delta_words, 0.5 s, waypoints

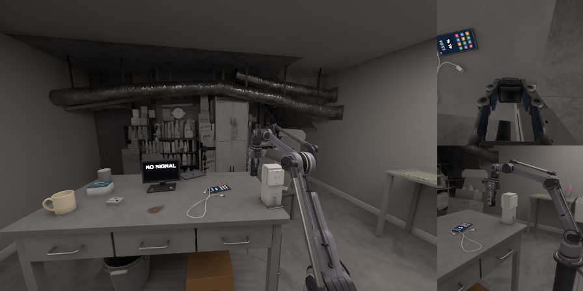R 217 306 869, -3 99 14, 98 0 18, 39. Camera 465, 0 17 99, 100 0 0

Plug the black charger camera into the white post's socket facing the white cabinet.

R right 64 up 13 away 6 tipnear 1 close 10
